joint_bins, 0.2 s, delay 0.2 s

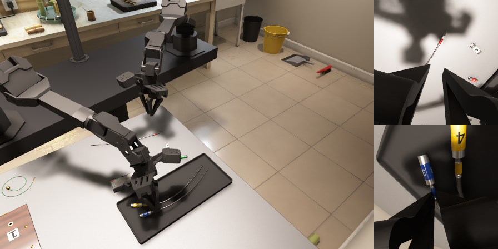R joints 25 55 52 -22 46 -22, 685 -240 28, 55 -4 -84, -71 51 -49, 4. L joints 54 52 39 3 71 -45, 424 -51 96, 13 -28 -95, 98 -12 17, 17. Camera 1002 -445 659, -53 52 -67, 70 72 1

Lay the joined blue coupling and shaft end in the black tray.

128 128 128 128 128 128 0 129 131 135 122 117 122 66
